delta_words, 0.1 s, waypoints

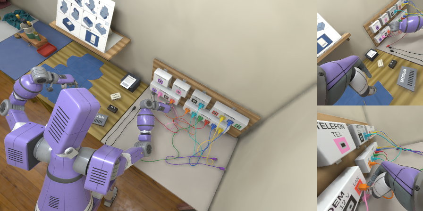R 201 1159 697, 43 62 65, 83 0 -55, 0, tips 11 39 123, 16 55 125, 6 45 63, -10 43 56. L -439 987 664, 1 100 0, -77 1 -63, 15, tips 15 -25 124, 15 -68 125, 6 -43 75, -10 -40 67. Base. Camera 1251, 9 86 50, 99 -10 0

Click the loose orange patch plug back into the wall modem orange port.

R away 2 ccw 1t504493500i499506499m500499507r500498507 L right 1 down 1 away 1 tipaway 0 open 1t500501500i501500500m500500500r500499499 B500500500
